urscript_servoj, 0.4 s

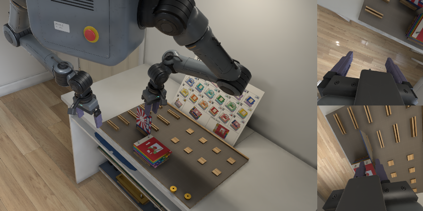R joints 28 41 -75 114 -68 -51 87, 258 -127 169, 6 11 -99, 82 -57 -1, 30. L joints 24 38 -114 124 12 -82 85, 93 84 165, 17 -3 -98, -22 -98 0, 94. Torso joints 719. Base. Camera -803 -501 1053, 76 24 -60, 36 -93 8
servoj([0.4946, 0.7175, -1.3023, 1.9938, -1.1815, -0.8872, 1.5188]) # right
rq_move(174) # right
servoj([0.4173, 0.6603, -1.9882, 2.1641, 0.2037, -1.4312, 1.4769]) # left
rq_move(0) # left
set_torso([0.719])
set_base([0.000, 0.000, 0.0000])

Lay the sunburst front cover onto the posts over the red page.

servoj([0.4482, 0.7670, -1.3494, 1.9304, -0.7661, -0.7961, 1.0130]) # right
servoj([0.4161, 0.6616, -1.9867, 2.1647, 0.2032, -1.4309, 1.4759]) # left
set_base([0.000, 0.000, -0.0001])
